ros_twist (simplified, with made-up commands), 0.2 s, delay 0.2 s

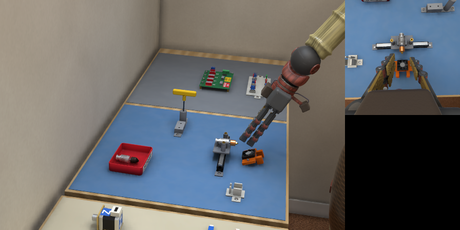R 439 225 88, 45 11 -89, 25 -97 0, 42. Camera 54 1682 844, 36 -83 -43, -91 -42 4

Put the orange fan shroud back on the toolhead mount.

twist: {linear: {x: -0.035, y: -0.007, z: -0.014}, angular: {x: -0.08, y: 0.22, z: 0.00}}
gripper: {position: 0.094}
